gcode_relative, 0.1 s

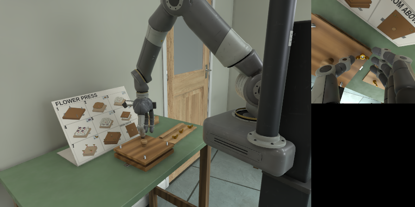R 518 175 873, 0 0 -100, 71 -70 0, 45, tips 0 -35 176, 30 32 178, 0 33 178, -30 32 178. Base. Camera -293 671 1279, 79 -55 -27, -58 -81 -3

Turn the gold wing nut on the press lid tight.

G91 G1 X2.5 Y-5.0 Z0.5 A0.0 B0.0 C0.0 S44.7
